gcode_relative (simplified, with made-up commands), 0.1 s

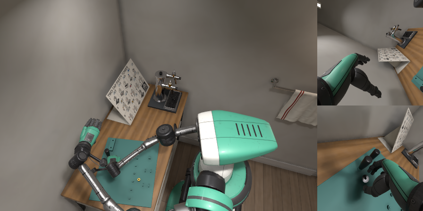R 590 49 834, 8 4 -100, 46 -89 0, 43, tips 15 18 124, 23 76 125, 6 76 125, -10 41 66, -21 39 59. L 642 29 1161, 42 -50 -76, 14 86 -49, 96, tips 15 12 123, 21 -106 124, 4 -106 125, -13 -107 122, -28 -104 102. Base. Camera 169 502 2084, 18 -62 -76, -95 -30 2

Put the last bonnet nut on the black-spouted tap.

T1 G91 G1 X1.1 Y-1.4 Z-2.8 A0.0 B0.0 C0.0 S43.1
